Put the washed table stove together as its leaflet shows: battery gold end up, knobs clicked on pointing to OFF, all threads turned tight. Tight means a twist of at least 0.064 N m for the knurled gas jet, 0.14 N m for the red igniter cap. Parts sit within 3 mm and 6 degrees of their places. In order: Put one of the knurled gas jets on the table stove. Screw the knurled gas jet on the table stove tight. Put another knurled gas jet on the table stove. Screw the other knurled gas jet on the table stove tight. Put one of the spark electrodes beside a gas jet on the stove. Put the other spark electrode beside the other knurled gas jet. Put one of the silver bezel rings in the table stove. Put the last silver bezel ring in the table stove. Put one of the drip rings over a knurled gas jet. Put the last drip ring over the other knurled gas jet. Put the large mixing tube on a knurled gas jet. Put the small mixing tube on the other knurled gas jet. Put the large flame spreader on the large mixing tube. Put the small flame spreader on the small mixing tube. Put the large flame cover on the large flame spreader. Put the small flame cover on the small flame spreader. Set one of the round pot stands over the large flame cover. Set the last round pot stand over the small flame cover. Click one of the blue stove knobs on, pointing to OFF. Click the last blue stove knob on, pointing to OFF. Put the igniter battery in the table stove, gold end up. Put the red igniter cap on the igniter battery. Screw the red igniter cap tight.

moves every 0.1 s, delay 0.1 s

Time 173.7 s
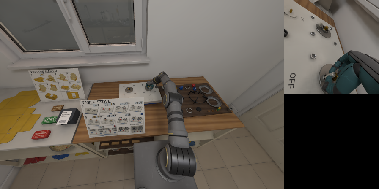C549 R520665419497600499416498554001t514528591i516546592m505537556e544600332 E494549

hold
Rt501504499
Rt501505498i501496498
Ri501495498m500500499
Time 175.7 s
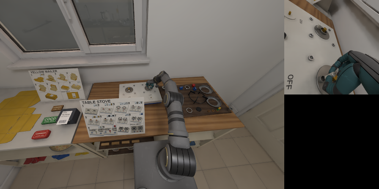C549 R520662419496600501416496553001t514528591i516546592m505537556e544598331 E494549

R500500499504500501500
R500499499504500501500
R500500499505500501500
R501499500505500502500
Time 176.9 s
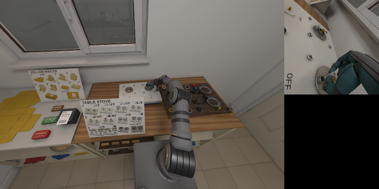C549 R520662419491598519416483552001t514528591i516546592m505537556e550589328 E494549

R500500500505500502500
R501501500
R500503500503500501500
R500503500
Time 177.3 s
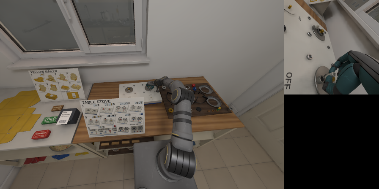C549 R519662419490597524417479551001t514528591i516546592m505537556e552588328 E494549

R500503500
R500502500
hold
hold
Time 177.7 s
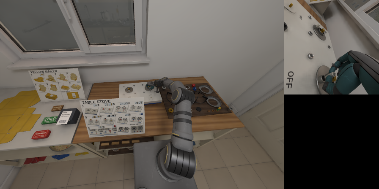C549 R519664420490596525417478551001t514528591i516546592m505537556e553588328 E494549

hold
R500497500
R500495500
R500494500
R500496500
hold
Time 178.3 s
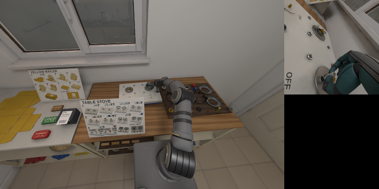C549 R519662420490596525416478550001t514528591i516546592m505537556e553588327 E494549

R500500501
R500502501
R500503500
R500503500
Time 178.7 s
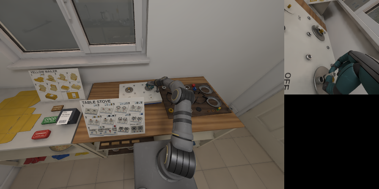C549 R519662420490596525417478550001t514528591i516546592m505537556e552588328 E494549

R500503500
hold
hold
hold
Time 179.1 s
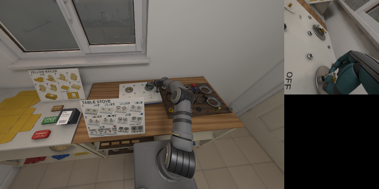C549 R519664420490596525416478550001t514528591i516546592m505537556e553589328 E494549

R500497500
R500494500
R500494500
R500496500
hold
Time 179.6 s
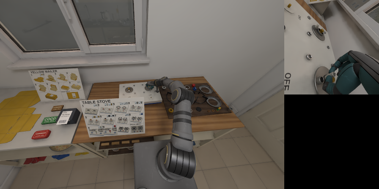C549 R519662420490596525417478551001t514528591i516546592m505537556e552588328 E494549

R500500501
R500501501
R500503500
R500503500500499501500
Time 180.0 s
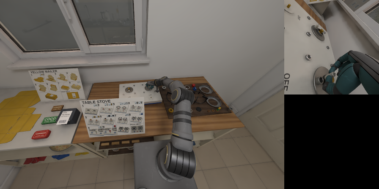C549 R519662420490596525417478551001t514528591i516546592m505537556e552588328 E494549

R500503500
hold
hold
hold
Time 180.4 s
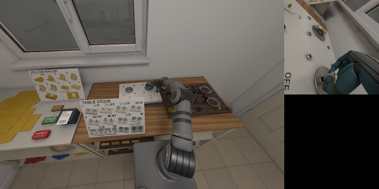C549 R519663420489596525416477550001t514528591i516546592m505537556e552589328 E494549

R500497499
R500495499
R500495500500501499500t501504499
hold
R500500501
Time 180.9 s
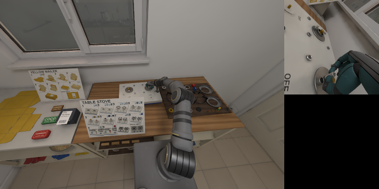C549 R519662420489596525416478550001t514528591i516546592m505537556e552588328 E494549

R500502500
R500503500
R500503500
hold
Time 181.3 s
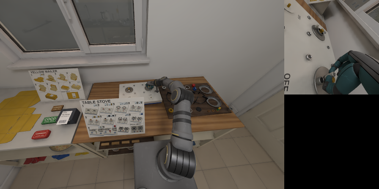C549 R519663420490596525416478551001t515528591i516546592m505537556e552589328 E494549

hold
hold
R500502500
R500505500
R500506500
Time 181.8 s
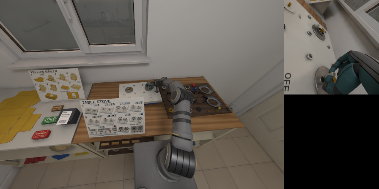C549 R518663420490596525416478550001t515528591i516546592m505537556e552589328 E494549

R501505500
Rt501504498
R501503500i501495498m500500499
Rt501505498
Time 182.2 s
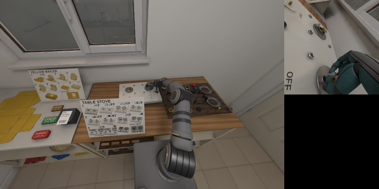C549 R519665420490596525416478550001t515528591i516547592m505537556e552590328 E494549

Rt501506497i501494497m500500498
hold
Rm500501498
R500498500
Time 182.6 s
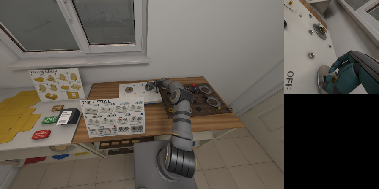C549 R519665420490596525416478550001t515529590i516547592m505537554e552590328 E494549

R500496500
R500494499499499500500
R501494499498499500500
R501495499496499499500
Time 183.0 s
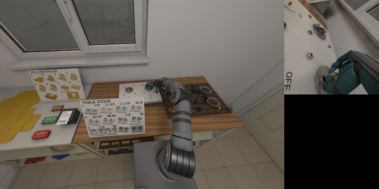C549 R519665420490596525416478550001t515529590i516547592m505538553e552590328 E494549

R501497499496500499500
R500498500495500498500
R501498500495500498500
R501498500495499498500
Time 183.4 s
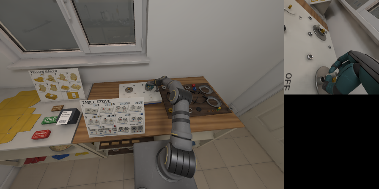C549 R519663420491598520416481551001t515529590i516547592m505538553e550590329 E494549

R501498499495500499500
R501499499495500499500t500505498
R500498499495500498500t500503499i500496498
R501499499495499498500m500499502
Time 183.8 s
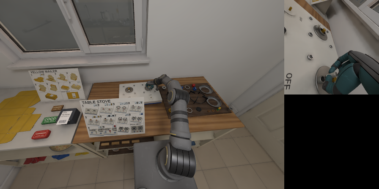C549 R519663420492599514415486552001t515529590i516547592m505538553e548591329 E494549

R501499499495499498500
R501499500495499498500m500499503
R501498500495500498500
R501498500495500499500
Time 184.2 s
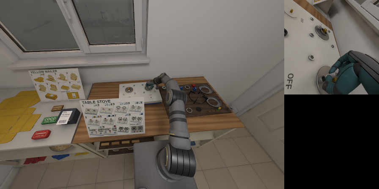C549 R519663419494599509415491551001t515528591i515547592m505537555e546593330 E494549

R501499499496500499500
hold
R501500499498500499500
hold
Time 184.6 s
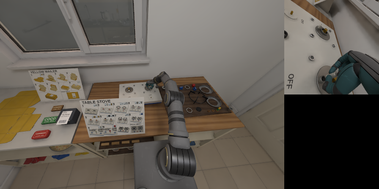C549 R519662419496600503415495552001t515528591i515546592m505537556e545596331 E494549

hold
R500499500
hold
hold
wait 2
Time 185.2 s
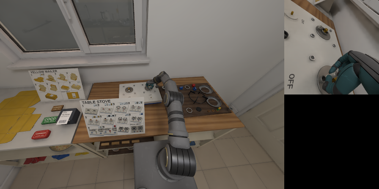C549 R520662419497600502414496552001t515528591i515546592m505537556e544597331 E494549

R500500500501500499500
R500501500502500499500
R500502499503500498500
R500502499504500498500
R500502499504500498500
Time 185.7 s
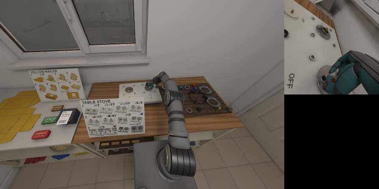C549 R519663419498600504414496552001t515528591i515546592m505537556e544595331 E494549

R500501499504500498500
R500502499504500498500
R500503499503500498500
R500504499
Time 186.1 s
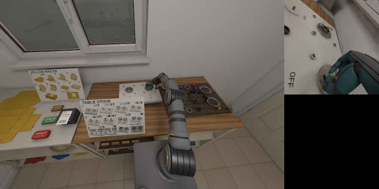C549 R519663419501600509414496551001t515528591i515546592m505537556e545592330 E494549

R500505500501500499500
R500505500
R500504500
R500503500
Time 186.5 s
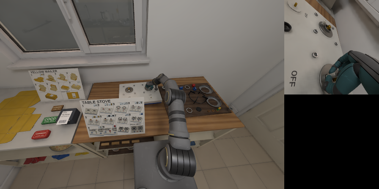C549 R519665419502599510414496551001t515528591i515546592m505537556e545591330 E494549

hold
hold
hold
R501501500
R501502500
